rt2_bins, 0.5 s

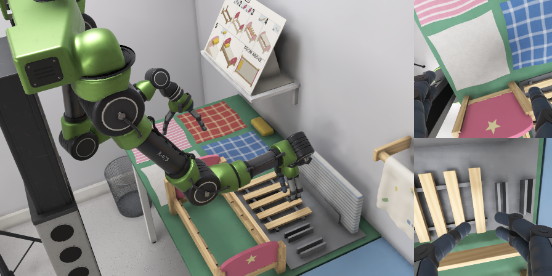R 603 -141 142, -1 -12 -99, -1 -99 12, 34, tips 0 -26 145, 12 25 146, -12 25 146. L 394 261 235, 0 0 -100, 90 -43 0, 126, tips 0 75 145, 12 -74 147, -12 -74 147. Base. Camera -46 -1121 1292, 28 74 -61, 91 -41 -8

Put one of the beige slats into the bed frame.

0 128 128 113 128 128 128 186 128 128 128 128 128 128 128 128 128 128 128 114 128 128 128 0 128 128 128 128 128 128 128 128 128 128 128 128
